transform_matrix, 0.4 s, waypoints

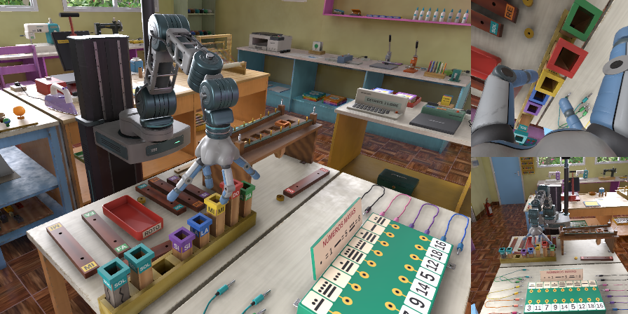R 612 -132 183, 0 0 -100, 95 -32 0, 61, tips 0 -40 157, 124 0 138, 0 40 158, -124 0 138. Base. Camera 1121 -672 642, -58 69 -44, 75 66 5
matrix: 0.322 0.947 -0.003 0.612 0.947 -0.322 0.003 -0.132 0.002 -0.004 -1.000 0.183; gripper: 0.061; thumb: 0.000 -0.040 0.157; index: 0.124 0.000 0.138; middle: 0.000 0.040 0.158; ring: -0.124 0.000 0.138
base: 0.000 0.000 0.000

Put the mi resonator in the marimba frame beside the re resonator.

matrix: 0.326 0.945 -0.003 0.612 0.945 -0.326 0.003 -0.132 0.002 -0.004 -1.000 0.158; gripper: 0.060; thumb: 0.000 -0.040 0.158; index: 0.123 0.000 0.139
